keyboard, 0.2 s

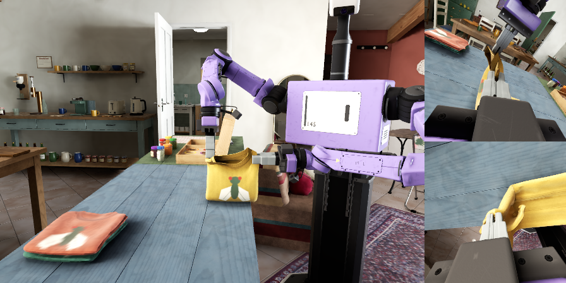R -6 214 905, -1 99 -13, 9 13 99, 3. L 143 224 891, -99 2 10, 9 -27 96, 4. Base. Camera 1197, 0 19 98, 100 0 0

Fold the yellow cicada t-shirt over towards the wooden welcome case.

R> a1 s4 q1 L> a1 s3 q1 B -3 0 -0.6
